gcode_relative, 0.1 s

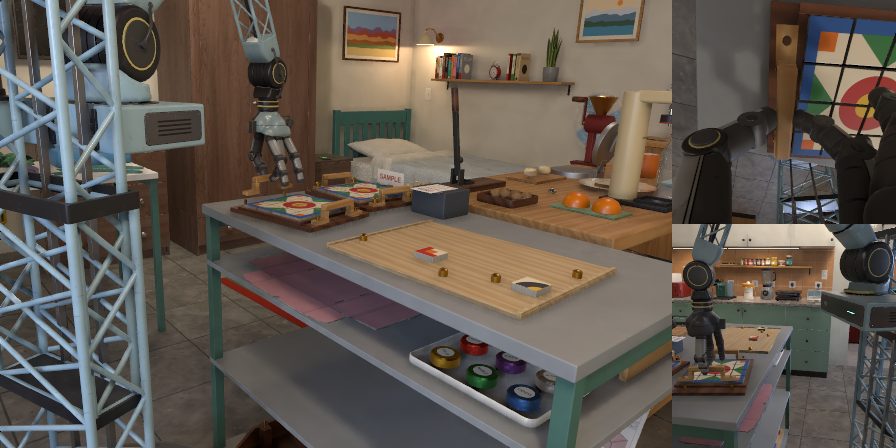R 607 54 98, 0 0 -100, -16 -99 0, 12, tips 0 -18 175, 30 94 176, 0 17 177, -30 95 177. Camera -655 -899 373, 84 48 -26, 50 -86 3

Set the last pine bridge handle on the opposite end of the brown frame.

G91 G1 X0.0 Y2.1 Z-0.6 A0.1 B-0.1 C-0.3 S0.3
